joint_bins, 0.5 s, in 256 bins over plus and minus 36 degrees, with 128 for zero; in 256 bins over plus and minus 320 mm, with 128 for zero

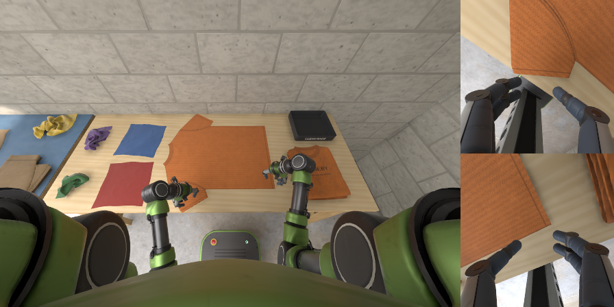R joints 13 -8 117 40 -99 108, 421 -230 110, 0 0 -100, -37 -93 0, 50, tips 0 -34 146, 12 33 147, -12 33 147. L joints 14 -27 132 38 -90 113, 315 212 111, 0 0 -100, 53 -85 0, 49, tips 0 34 145, 12 -33 146, -12 -33 146. Torso joints 695. Base. Head 0 58. Camera 101 0 886, 53 0 -85, 0 -100 0

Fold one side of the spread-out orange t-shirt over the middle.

128 129 132 129 124 131 101 128 128 128 128 128 128 128 128 128 128 129 133 128 124 132 101 128 128 128 128 128 128 128 128 128 111 128 128 128 128 128
